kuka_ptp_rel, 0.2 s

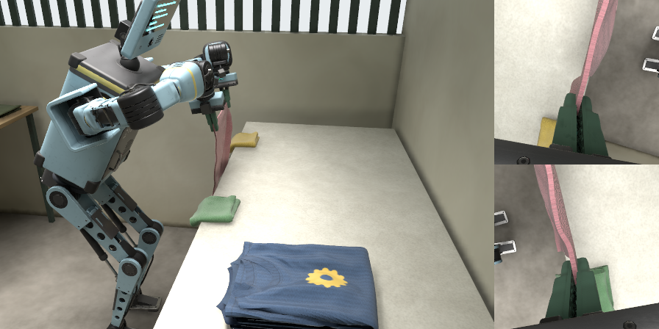R joints 140 41 -90 118 103 -80 -12, 448 -108 1049, 18 21 -96, 98 0 18, 3. L joints 125 45 -71 120 97 -98 -15, 447 162 1051, 18 -13 -98, -98 0 -18, 3. Torso joints 385. Base. Camera 729 -1481 1540, -11 90 -41, 99 12 0

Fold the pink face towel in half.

R: PTP_REL {A1 -1.44, A2 -1.51, A3 0.04, A4 -5.62, A5 0.82, A6 -1.00, A7 -4.05}
R: GRIP(0.0)
L: PTP_REL {A1 -0.67, A2 -1.68, A3 -0.45, A4 -5.47, A5 -0.51, A6 -0.49, A7 -3.74}
L: GRIP(0.0)
